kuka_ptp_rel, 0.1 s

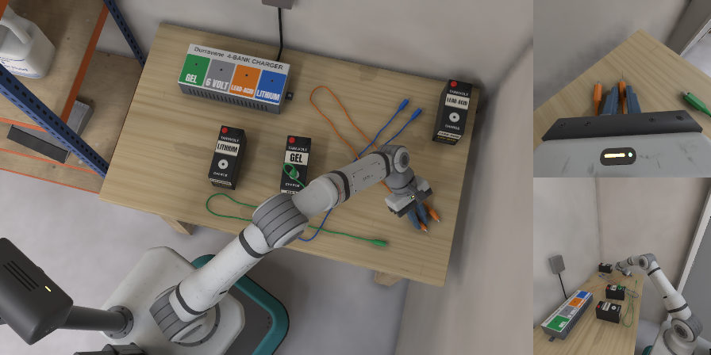R joints 18 47 76 -50 66 -67, 631 -353 16, -21 -67 -71, -96 28 1, 14. Torso joints 369. Base. Camera 188 -281 1538, 19 21 -96, 61 -79 -6

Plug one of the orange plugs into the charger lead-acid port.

PTP_REL {A1 -0.20, A2 -0.79, A3 0.33, A4 0.10, A5 0.00, A6 -0.15}
GRIP(0.3)
